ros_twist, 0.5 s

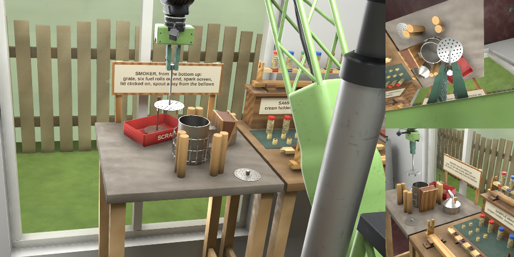R 846 193 311, 0 0 -100, -1 100 0, 13. Base. Camera -446 497 681, 88 -27 -39, -25 -96 9

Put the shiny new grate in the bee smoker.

twist: {linear: {x: 0.016, y: -0.165, z: -0.009}, angular: {x: 0.00, y: 0.00, z: 0.00}}
gripper: {position: 0.000}
cmd_vel: {linear: {x: 0.000, y: 0.000}, angular: {z: 0.000}}
